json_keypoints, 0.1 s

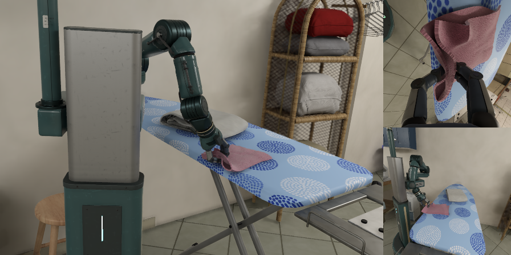R 13 -360 928, 34 -46 -82, 49 -65 57, 3, tips 0 -8 121, 10 9 123, -10 8 123. Camera -1167 -163 1385, 95 -8 -29, -6 -100 6
{"arm": {"points": [-27.6, -304.5, 1026.1, 7.9, -352.2, 921.2, 19.0, -367.0, 934.1], "thumb": [0.0, -8.5, 121.5], "index": [9.7, 8.9, 122.9], "middle": [-9.7, 8.1, 122.6]}}

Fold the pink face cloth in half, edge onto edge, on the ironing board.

{"arm": {"points": [-27.6, -304.7, 1026.1, 8.5, -353.2, 921.9, 18.4, -366.3, 933.4], "thumb": [0.0, 4.1, 115.4], "index": [9.7, -1.6, 118.9], "middle": [-9.7, -1.0, 118.5]}}
